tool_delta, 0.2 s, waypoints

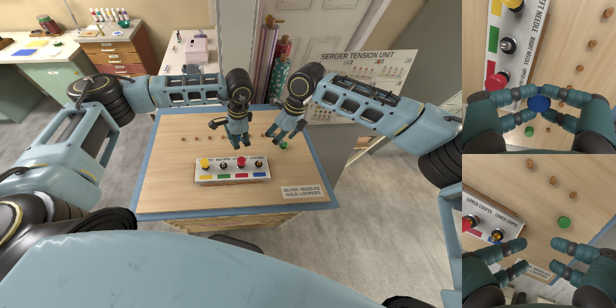R 180 435 348, 0 100 -1, 82 1 57, 28, tips 19 -22 109, 19 22 109, -19 22 109, -19 -22 109. L 17 453 353, -1 100 0, -34 -1 94, 3, tips 19 10 107, 19 -10 107, -19 -11 107, -19 10 107. Base. Head 15 57. Camera 561, 0 84 55, 100 0 0

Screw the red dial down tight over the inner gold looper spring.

R490561504499500481499t500499500i500500500m500500500r500500500 L473456501501499460497t500493494i500511492m500513489r500487488
